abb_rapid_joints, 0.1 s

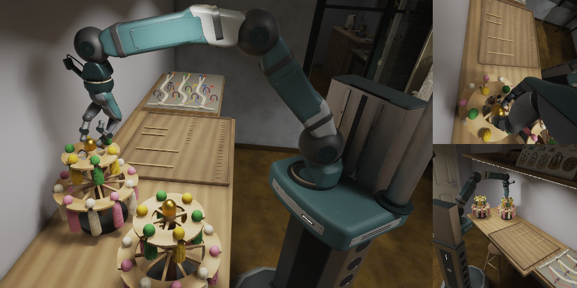R joints 25 32 72 77 137, 607 -240 271, 57 19 -80, -76 -25 -60, 14, tips 17 26 124, 16 67 126, 6 43 68. Torso joints 648. Base. Camera 619 462 658, -40 -76 -51, -90 44 6
MoveAbsJ [24.8,31.6,71.8,76.7,136.9], vmax, fine, tool0;
g_MoveTo 14.2;
Set_thumb [16.5,25.9,124.2];
Set_index [15.6,66.8,125.6];
Set_middle [6.3,43.4,68.5];
Set_torso [648.4];
Set_base [0.0,0.0,0.0];

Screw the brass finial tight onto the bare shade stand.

MoveAbsJ [26.5,34.3,67.2,78.5,104.7], vmax, fine, tool0;
g_MoveTo 20.0;
Set_thumb [15.7,21.5,124.2];
Set_index [15.7,70.2,125.5];
Set_middle [6.2,43.5,69.2];
